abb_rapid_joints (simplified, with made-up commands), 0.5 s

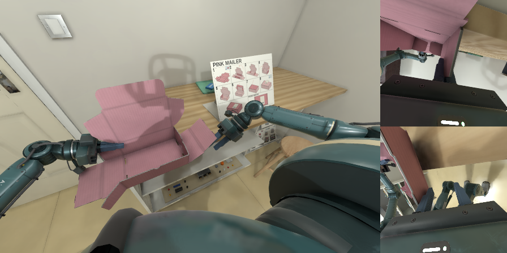R joints 9 77 -21 112 115 -63 16, 374 -267 827, 9 70 -71, 0 -71 -70, 50. L joints 46 39 -49 82 -55 63 -76, 505 74 863, -1 -96 -29, 100 0 -2, 2. Torso joints 307. Base. Head -25 42. Camera 105 -35 1241, 67 -31 -67, -42 -91 0
T_ROB_R: MoveAbsJ [9.2,76.8,-21.0,112.2,115.1,-63.0,16.2], v10, fine, tool0;
T_ROB_R: g_MoveTo 50.0;
T_ROB_L: MoveAbsJ [45.7,38.7,-49.4,82.3,-54.8,62.7,-75.6], v10, fine, tool0;
T_ROB_L: g_MoveTo 2.4;
Set_torso [306.6];
Set_base [0.0,0.0,0.0];
Set_head [-25.0,42.0];

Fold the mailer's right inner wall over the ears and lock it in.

T_ROB_R: MoveAbsJ [25.0,67.1,-25.0,116.7,107.2,-69.9,33.8], v200, fine, tool0;
T_ROB_R: g_MoveTo 50.2;
T_ROB_L: MoveAbsJ [45.8,38.7,-49.5,82.5,-55.1,62.6,-75.5], v10, fine, tool0;
T_ROB_L: g_MoveTo 0.0;
Set_base [0.0,0.1,0.0];
